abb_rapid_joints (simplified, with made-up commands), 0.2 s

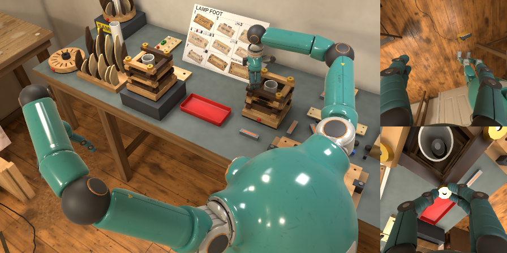R joints 99 75 -78 88 103 -92 -118, 511 -327 184, -1 -1 -100, -89 46 0, 15, tips 0 -17 145, 12 15 146, -12 17 146. L joints -6 137 20 77 135 -95 94, 401 457 358, 0 -1 -100, 0 -100 1, 126, tips 0 75 145, 12 -74 147, -12 -74 147. Torso joints 471. Base. Camera -316 449 1112, 60 -34 -73, -53 -84 -5
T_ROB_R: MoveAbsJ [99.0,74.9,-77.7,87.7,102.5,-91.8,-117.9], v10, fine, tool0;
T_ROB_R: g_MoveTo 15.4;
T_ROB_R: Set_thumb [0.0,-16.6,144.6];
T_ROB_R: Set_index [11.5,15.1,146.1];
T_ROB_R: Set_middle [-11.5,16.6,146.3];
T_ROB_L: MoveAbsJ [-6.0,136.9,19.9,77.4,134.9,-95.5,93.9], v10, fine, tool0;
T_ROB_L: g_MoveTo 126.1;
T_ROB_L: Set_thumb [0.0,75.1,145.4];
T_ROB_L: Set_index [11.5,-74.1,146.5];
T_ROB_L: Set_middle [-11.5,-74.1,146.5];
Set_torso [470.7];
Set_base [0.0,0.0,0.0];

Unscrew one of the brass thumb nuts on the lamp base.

T_ROB_R: MoveAbsJ [97.5,74.4,-75.6,87.4,102.0,-92.5,-146.2], v50, fine, tool0;
T_ROB_R: g_MoveTo 0.7;
T_ROB_R: Set_thumb [0.0,0.1,137.3];
T_ROB_R: Set_index [11.5,3.7,141.9];
T_ROB_R: Set_middle [-11.5,2.3,140.9];
T_ROB_L: MoveAbsJ [-6.4,137.0,20.0,77.3,135.0,-95.3,93.7], v10, fine, tool0;
Set_base [-0.1,0.1,0.0];
